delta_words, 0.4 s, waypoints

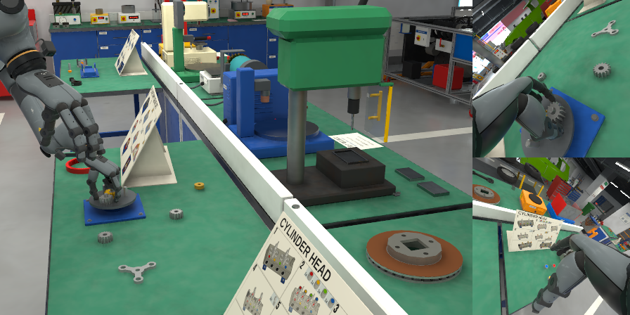R -295 304 910, 0 100 0, 88 0 -48, 96, tips 17 -13 122, 29 106 123, 6 107 125, -18 107 121. L -399 675 1521, 0 100 -1, -99 0 14, 31, tips 17 -13 123, 26 -79 125, 6 -43 72, -13 -41 62. Base. Camera 1559, 0 34 94, 100 1 0

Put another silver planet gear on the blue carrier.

R down 1 tipaway 0 L up 30 tipaway 0 open 4t500502500i500498500m500499503r500501504 B500500500
